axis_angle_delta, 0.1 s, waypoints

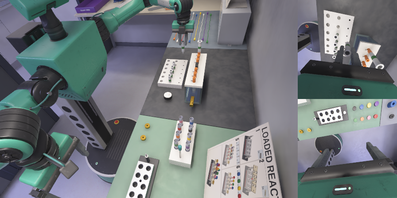R 382 -479 321, 0 0 -100, 0 -100 0, 110. L 540 340 217, -1 0 -100, 100 -1 -1, 21. Base. Camera 680 -546 748, -30 61 -74, 95 28 -15

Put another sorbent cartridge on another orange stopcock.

right position: 0.0 0.0 0.0; rotation: 0.24 -0.97 0.03 0.1
left position: 1.8 -1.1 1.7; rotation: -0.21 -0.69 0.70 0.7; gripper: 0.0
base: 0.0 0.0 0.0
